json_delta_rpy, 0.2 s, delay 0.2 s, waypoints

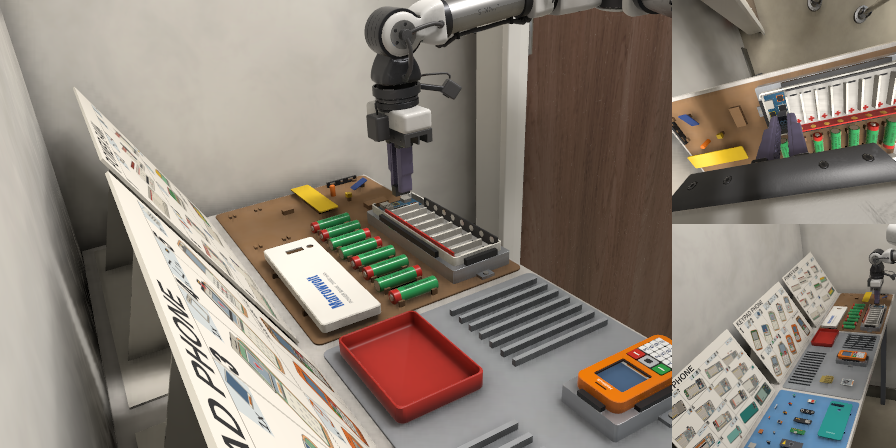R 586 -283 70, 0 0 -100, -42 91 0, 11. Base. Camera 670 556 405, 3 -90 -43, -99 2 -10

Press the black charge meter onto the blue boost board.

{"arm": {"position": {"x": 0.0, "y": 0.0, "z": -10.0}, "rotation": {"roll": 0.0, "pitch": 0.2, "yaw": -0.6}, "grip": 0.00}, "base": {"forward": 0.1, "left": -0.5, "turn_left": 0.0}}
